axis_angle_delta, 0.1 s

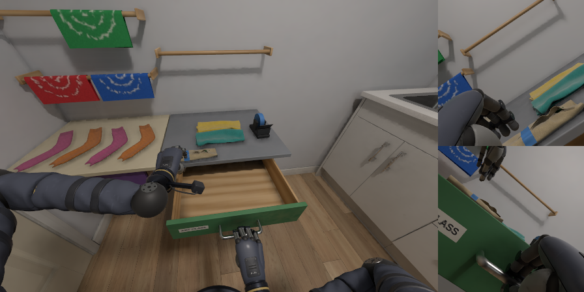R 330 -61 709, 76 10 -65, 64 10 76, 0, tips 15 42 124, 20 55 125, 5 53 125, -13 58 121, -29 58 109. L 514 129 877, 62 -6 -78, -79 -5 -62, 24, tips 15 -27 125, 21 -66 125, 4 -66 125, -12 -66 122, -27 -68 109. Base. Head 0 39. Camera 136 0 1257, 78 0 -63, 0 -100 0

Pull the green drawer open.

right position: -0.3 0.0 0.0; rotation: 0.97 0.16 -0.17 0.7; gripper: 0.0; thumb: 0.1 1.8 -0.8; index: 0.0 -1.0 -0.4; middle: 0.0 -0.5 -0.3; ring: 0.0 -0.3 -0.1; little: 0.0 -0.4 -0.1
left position: 0.0 0.0 0.0; thumb: 0.0 0.1 0.0; index: 0.0 0.0 0.0; middle: 0.0 0.0 0.0; little: 0.0 0.0 0.0
base: 0.0 0.0 0.0
